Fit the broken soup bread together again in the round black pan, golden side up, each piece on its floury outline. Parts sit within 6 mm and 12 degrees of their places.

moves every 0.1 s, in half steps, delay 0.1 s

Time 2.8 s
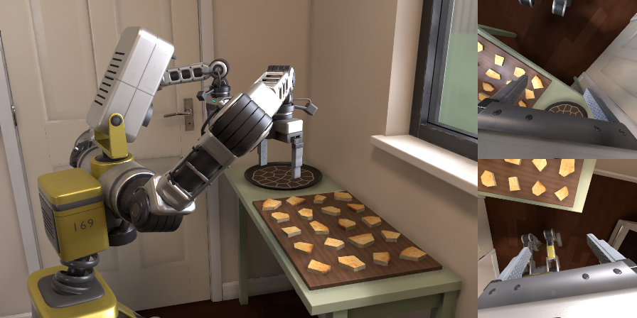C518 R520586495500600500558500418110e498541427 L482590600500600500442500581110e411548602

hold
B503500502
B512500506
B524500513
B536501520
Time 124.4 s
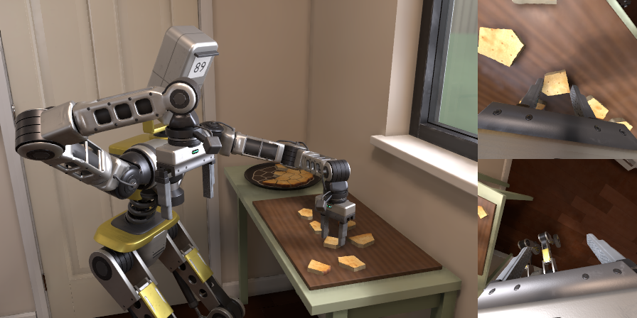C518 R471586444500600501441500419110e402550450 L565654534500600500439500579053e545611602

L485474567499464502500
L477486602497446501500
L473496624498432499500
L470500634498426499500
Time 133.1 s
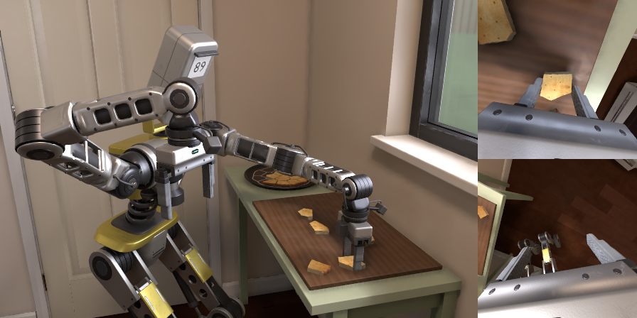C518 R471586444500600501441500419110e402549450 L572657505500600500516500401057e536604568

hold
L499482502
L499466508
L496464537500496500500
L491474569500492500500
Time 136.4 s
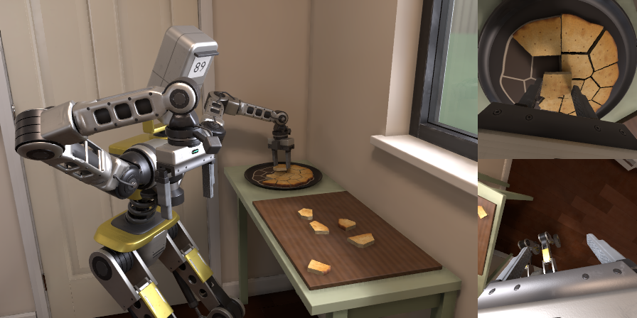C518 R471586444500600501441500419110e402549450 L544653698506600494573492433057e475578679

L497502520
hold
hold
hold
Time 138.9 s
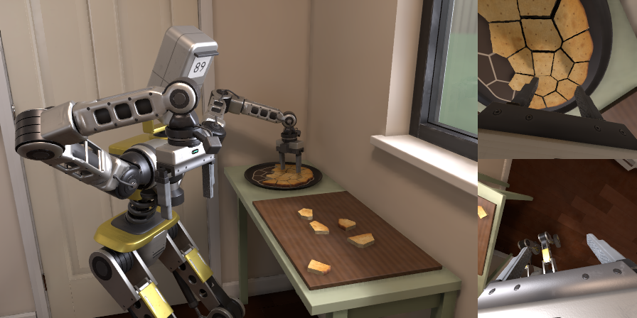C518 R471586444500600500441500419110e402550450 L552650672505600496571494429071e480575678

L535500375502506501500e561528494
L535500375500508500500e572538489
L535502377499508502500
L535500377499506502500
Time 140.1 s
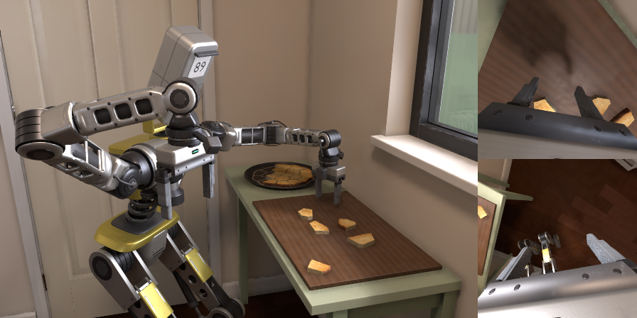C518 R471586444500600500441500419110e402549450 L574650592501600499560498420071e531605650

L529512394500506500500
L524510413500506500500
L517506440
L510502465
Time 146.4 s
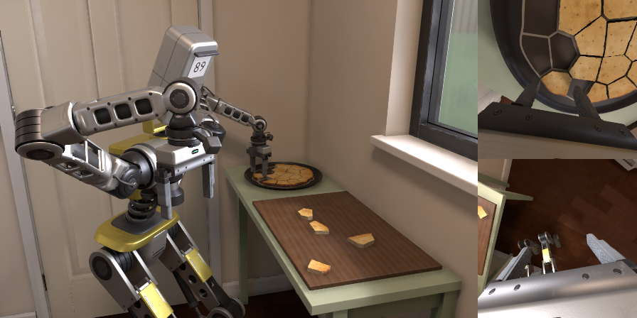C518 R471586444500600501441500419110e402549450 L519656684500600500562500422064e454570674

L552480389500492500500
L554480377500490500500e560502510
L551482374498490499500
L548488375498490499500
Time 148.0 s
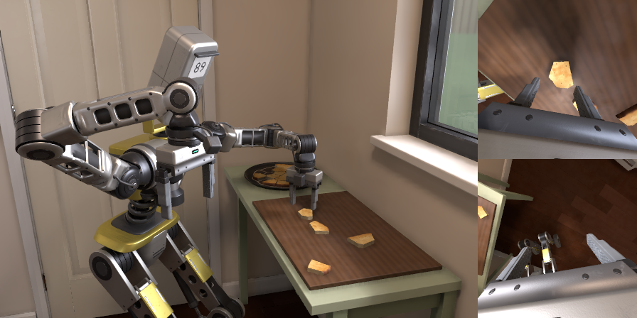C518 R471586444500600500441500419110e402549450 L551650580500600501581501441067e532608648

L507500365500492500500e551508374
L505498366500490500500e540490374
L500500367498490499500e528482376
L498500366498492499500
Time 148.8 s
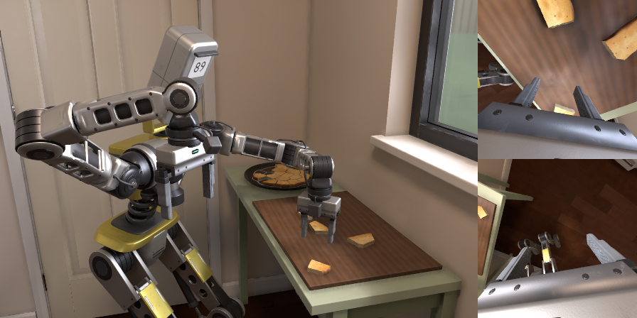C518 R471586444500600500441500419110e402549450 L552650523500600501588501452067e544608593

L491512406498494499500
L493508436498496499500
L496504463
L499502485
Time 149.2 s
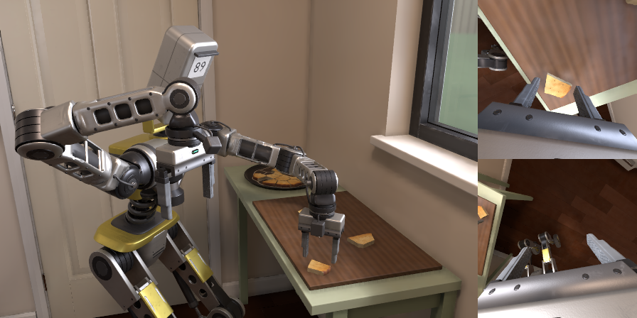C518 R471586444500600500441500419110e402549450 L549652502500600501590501457067e538606573

hold
hold
L501514498
L501528498
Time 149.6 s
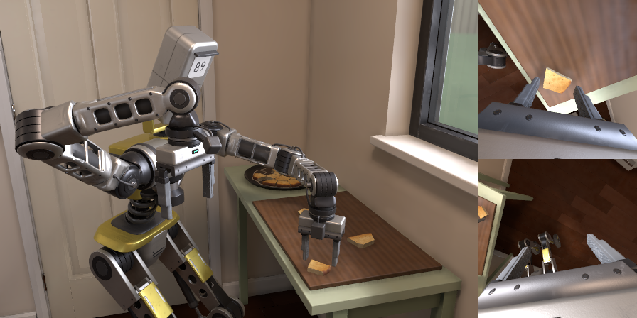C518 R471586444500600500441500419110e402549450 L549652500500600500590500457067e537606571

L500524500
L500510500
L500502500
hold
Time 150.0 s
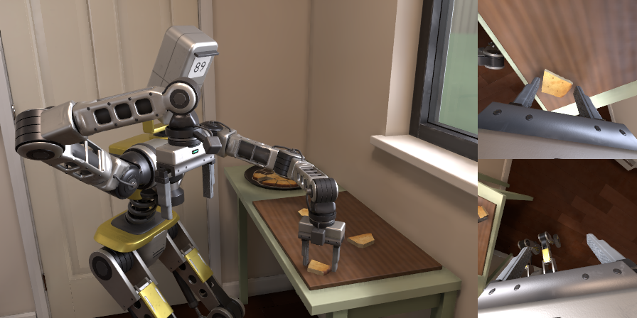C518 R471586444500600501441500419110e402549450 L549656500500600500590500457067e537608571

L500500500500500500485
hold
hold
hold
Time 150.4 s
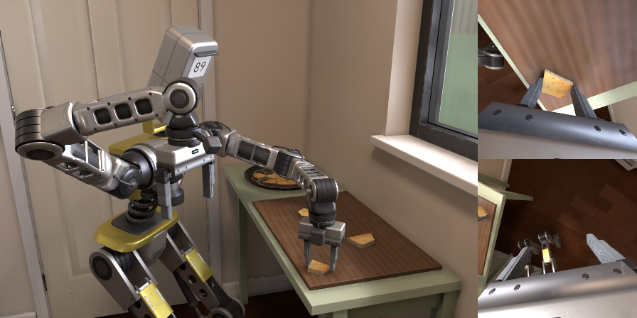C518 R471586444500600501441500419110e402549450 L549657500500600500590500457055e537608571

hold
hold
L500482500
L500466506500502500500
L503464535500510500500
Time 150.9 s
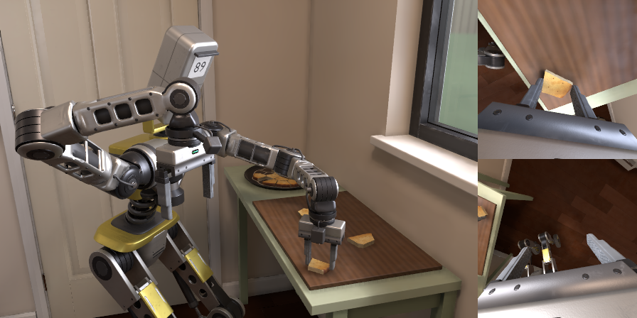C518 R471586444500600501441500419110e402550450 L549654500500600500590500456054e537607571

L510474569500520500500
L513486602500532500500
L510496622502538501500
L508500634503540499500
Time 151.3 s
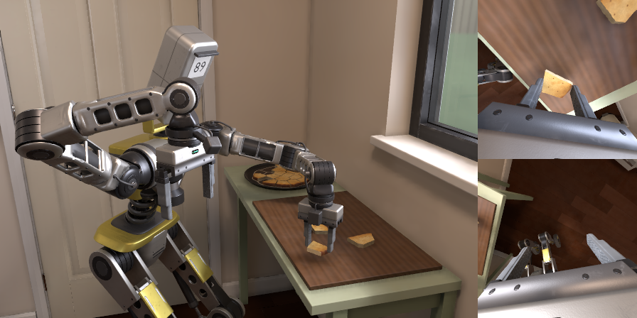C518 R471586444500600501441500419110e402550450 L551649517501600500581499441054e542606584

L505502637503542499500
L503502637502542501500
L499502635504542501500
L497500635504542499500
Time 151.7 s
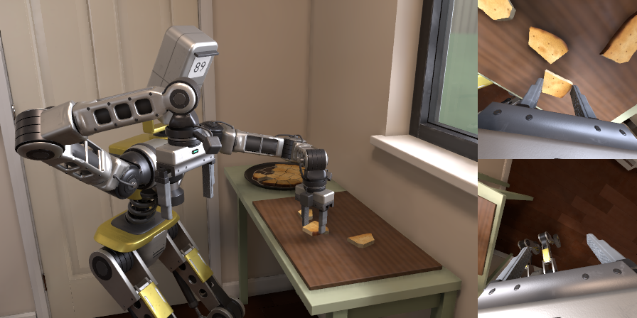C518 R471586444500600501441500419110e402550450 L552650545502600501560500420054e545608612

L495500634504542501500
L491502635504542501500
L488502636502542501500
L485500634503542499500
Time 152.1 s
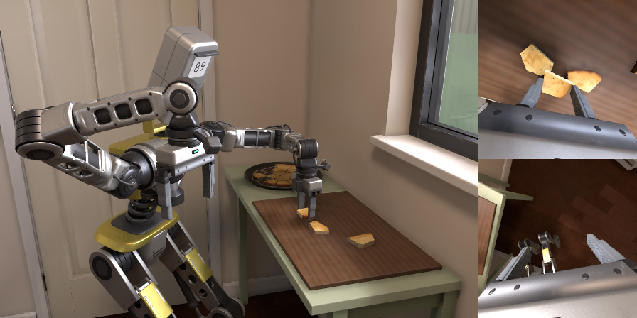C518 R471586444500600501441500419110e402550450 L550650574502600502533501405054e538605640

L481500633504542501500
L479500633504540501500
L476500634504540501500
L473500632504542499500
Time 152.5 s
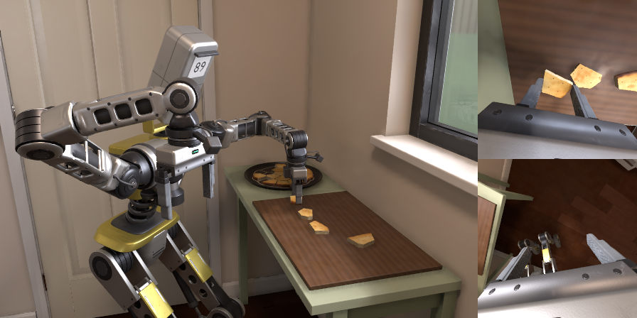C518 R471586444500600501441500419110e402550450 L546650602503600503503503400054e518596664

L471500632504542499500e369440558
L467498630504542501500
L465498630504542501500
L461500630504542501500
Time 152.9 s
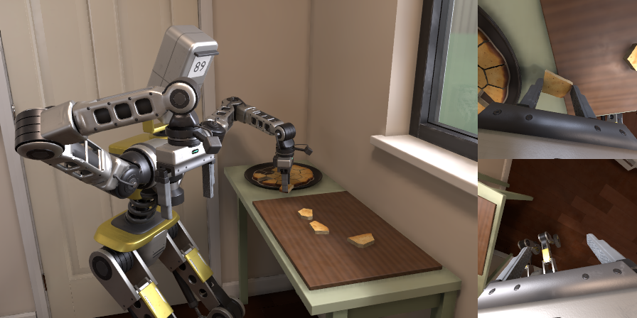C518 R471586445500600501441500419110e402549450 L540650630504600504473505404054e491583677

L459502630504542501500e379466500
L456508626504542501500e390480493
L455516622504542499500
L458520608504536499500
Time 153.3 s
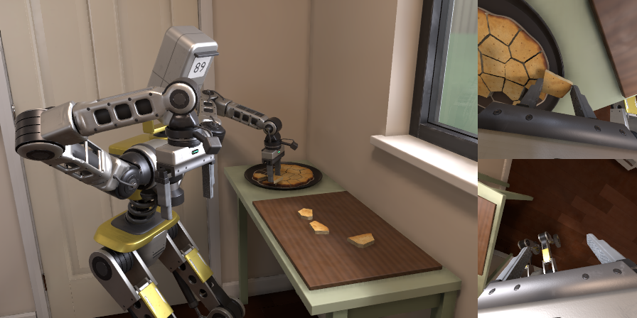C518 R471586444500600501441500419110e402550450 L531651657505600505446507416054e465576678

L463516587504530501500
L476508557504520501500
L486504533502512501500
L493502514
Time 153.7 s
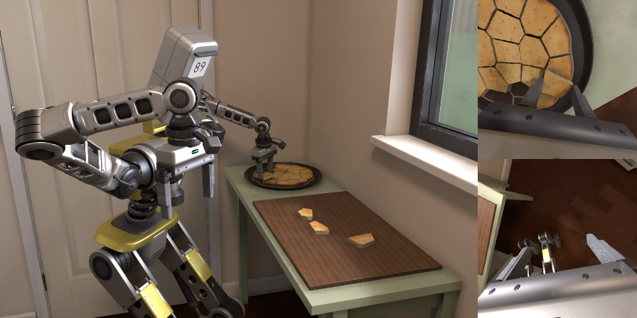C518 R471586444500600501441500419110e402550450 L524654673506600506431508428054e454574675

L498500506
hold
hold
L501508498
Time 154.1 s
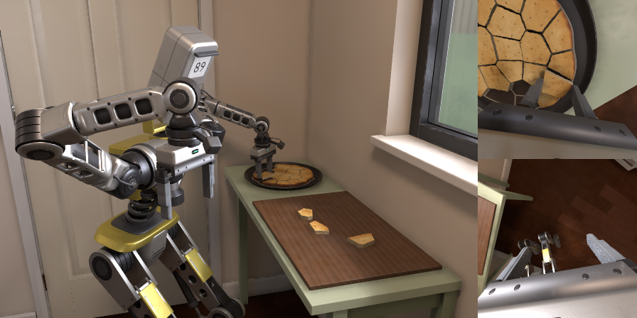C518 R471586444500600501441500419110e402550450 L524654674506600506430508429054e453574675

L501516498500502500500
L498520499e503512503
L500518500
L500512500
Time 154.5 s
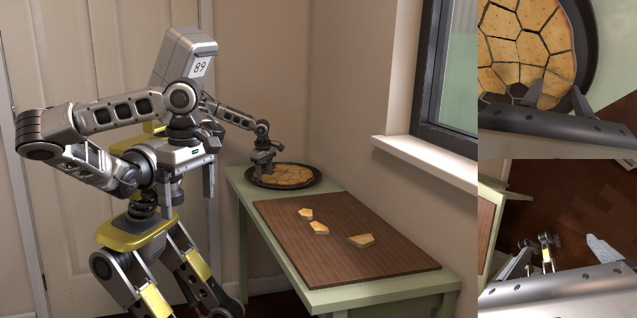C518 R471586444500600501441500419110e402550450 L523657674506600506429508430054e453575675

L500506500
L500502500
L500500500500500500505
L500500500
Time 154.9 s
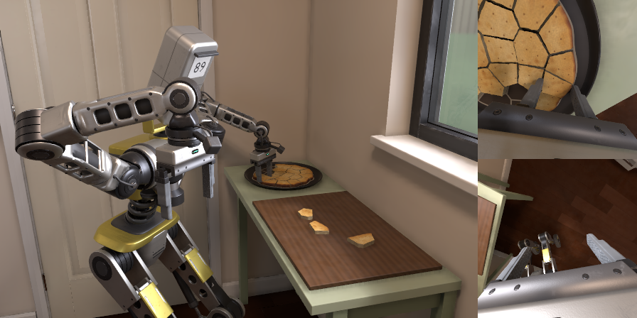C518 R471586444500600501441500419110e402550450 L524658674506600506429508430054e454576676

hold
hold
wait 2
L501486498
L503474492500502500500
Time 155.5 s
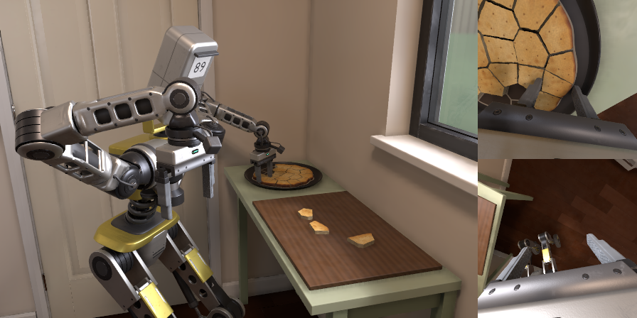C518 R471586444500600501441500419110e402550450 L524658674506600506429508430059e454576676

L513472469499510502500
L528478438499518502500
L542480405501528504500e559506514
L547482383501536504500e581516516
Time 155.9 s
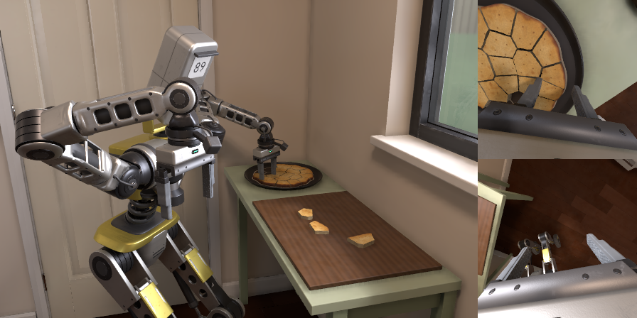C518 R471586444500600500441500419110e402550450 L528653665505600505423507437059e456574676

L549486373499538504500e597522513
L547490372499538504500e610528507
L546494370499538504500
L544498369499540504500
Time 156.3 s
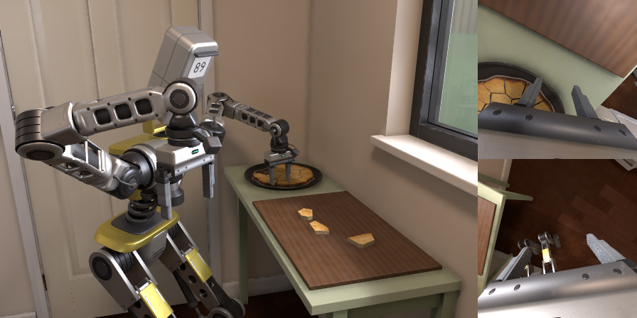C518 R471586444500600501441500419110e402550450 L538650638503600504408505460059e476579679

L541500370497540503500
L539500370497538503500
L536506366497538503500
L533512370497538503500
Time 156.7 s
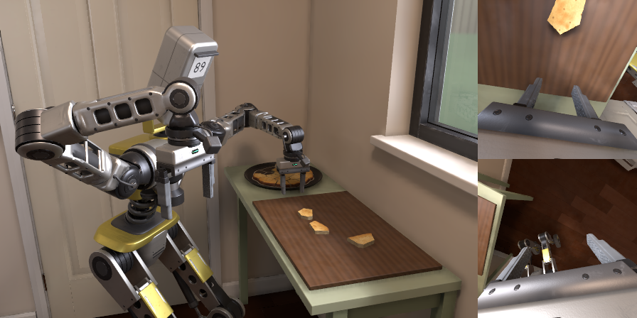C518 R471586445500600500441500419110e402550450 L546650611501600502401502488059e504589673

L528514385497532501500
L522510406497526501500e574532428
L514506437497518501500e544516452
L509502463500512500500
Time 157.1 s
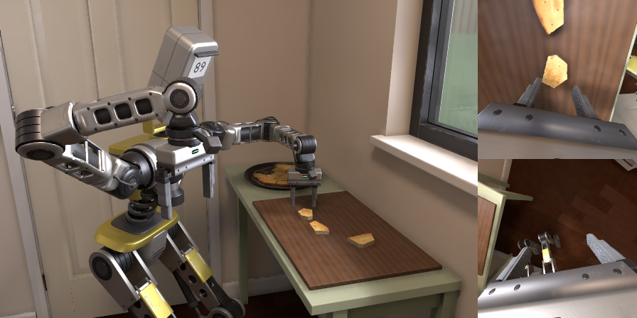C518 R471586444500600500441500419110e402550450 L552652588500600501401500510059e526601657

L503502484
hold
L500500500498500499500
hold
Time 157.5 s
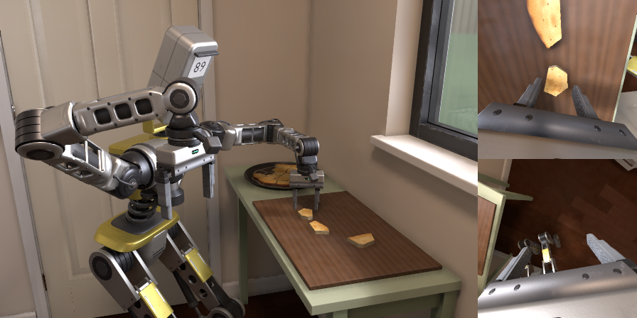C518 R471586444500600500441500419110e402549450 L553652585500600501401500514059e530602653

hold
L500514500
L499526502
L499524502
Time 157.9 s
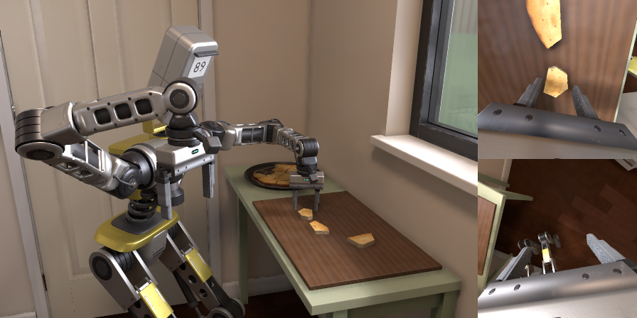C518 R471586444500600501441500419110e402549450 L552654585500600500401500514059e529602653

L500510500
hold
hold
L500500500500500500485
hold
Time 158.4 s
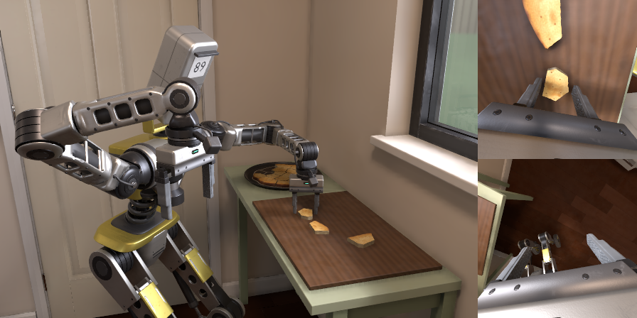C518 R471586444500600501441500419110e402549450 L552656585500600500401500514059e529603653

hold
hold
hold
hold
L499484502
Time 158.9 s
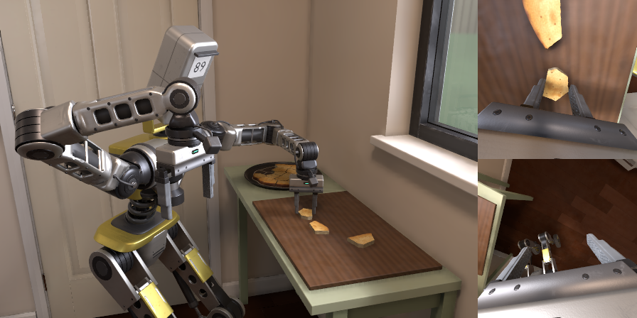C518 R471586444500600501441500419110e402549450 L552656585500600500401500514046e529603653

L500468506500496500500
L495464528500480500500
L489472555500460500500
L482486583498442499500
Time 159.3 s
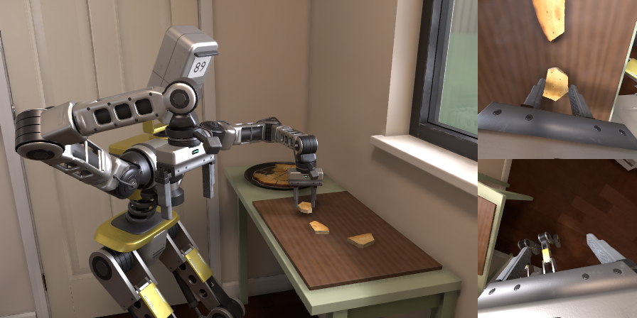C518 R471586444500600501441500419110e402549450 L552651589500600500400500504046e528601655

L478496600499430497500
L477500608499424497500
L477500608498424499500
L477500608497424501500
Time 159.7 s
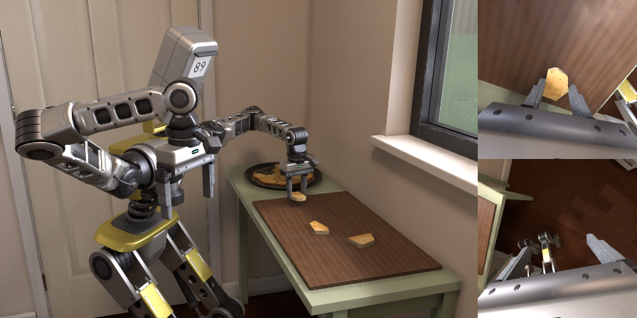C518 R471586444500600501441500419110e402549450 L547650610502600499411501454046e510592670

L477500608496424499500e393456534
L478500611498424499500
L476500610496424499500
L478500611496422501500
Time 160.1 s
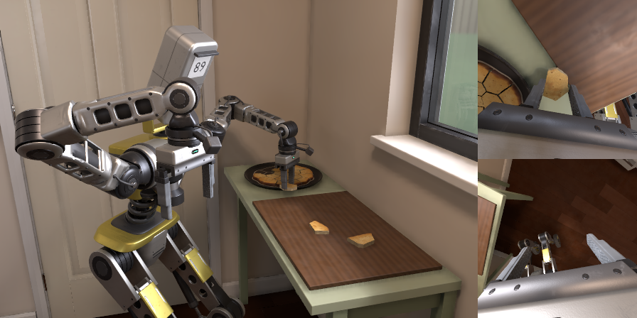C518 R471586444500600501441500419110e402549450 L542650633503600498450500414046e488582678

L477498608497424501500
L477498608497424501500e431484497
L477500608496424501500e438492495
L479502609496424501500e449494495
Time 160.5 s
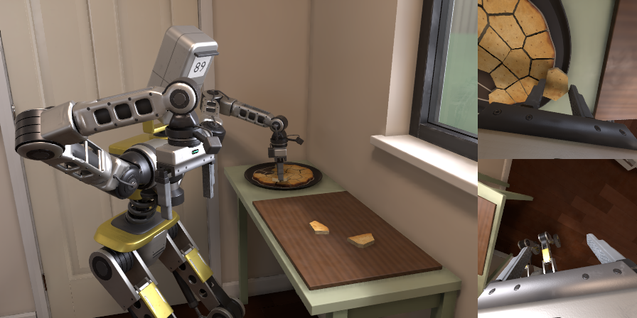C518 R471586444500600501441500419110e402549450 L537649657504600497505496400046e470576678

L479504609497424501500e461494495
L477512608496424501500
L477520607496426501500
L480518593496436501500
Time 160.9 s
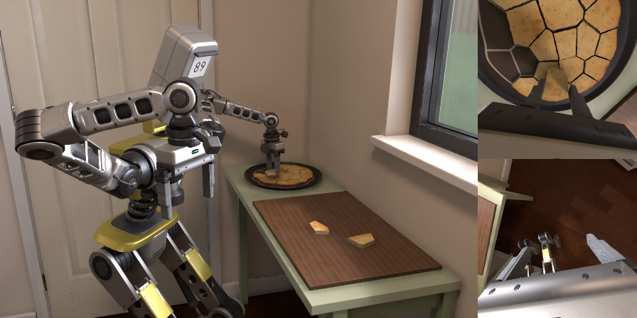C518 R471586444500600501441500419110e402549450 L532651680506600495558493419046e461575677

L484512575497448501500
L490506552499464502500
L493504532499478502500
L497500514e497508501
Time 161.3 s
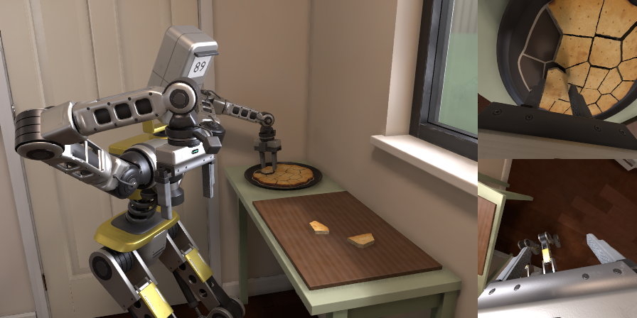C518 R471586444500600501441500419110e402549450 L530654694506600495582492443046e461575677

hold
hold
hold
L500508500
L500518500
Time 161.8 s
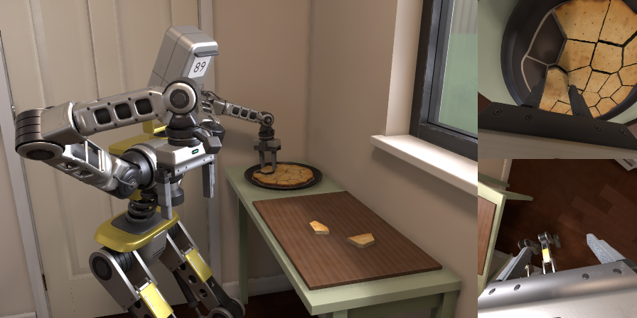C518 R471586444500600501441500419110e402550450 L529654695506600495583492445046e460576677

L500522500501500498500
L500518500
L501512498
L503508499
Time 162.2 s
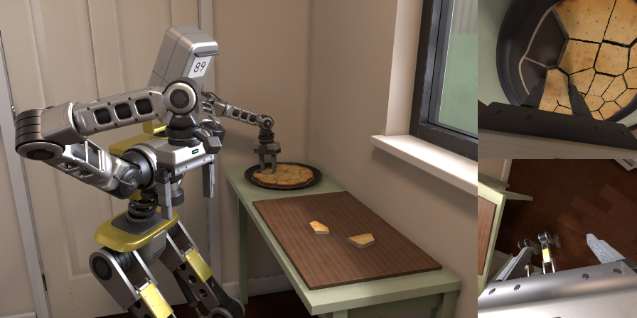C518 R471586444500600501441500419110e402550450 L529657695507600496583492445046e461577678

hold
L500500500500500500505
hold
hold
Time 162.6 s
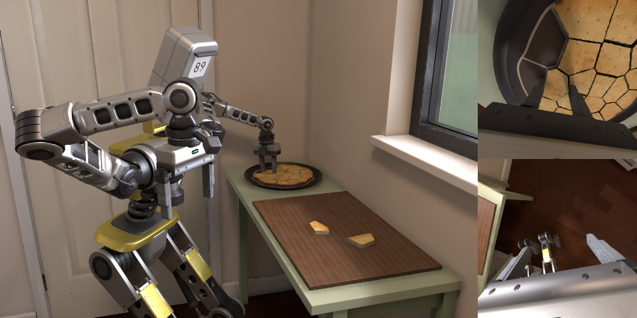C518 R471586444500600501441500419110e402550450 L530658695507600496583492445047e461578678

hold
hold
hold
L500486500
L500474494
